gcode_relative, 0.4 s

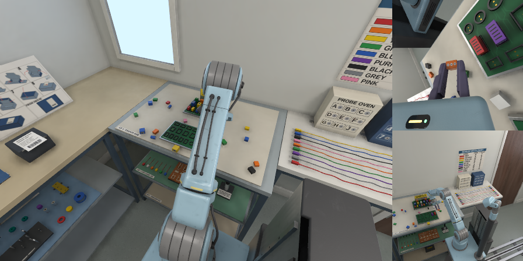R 163 -444 80, -17 68 -71, 81 -31 -50, 18. Base. Head -63 43. Camera -22 111 626, 33 -65 -68, -89 -45 0

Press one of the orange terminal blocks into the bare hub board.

G91 G1 X72.1 Y-23.1 Z-1.2 A7.0 B-28.1 C12.3 S0.0
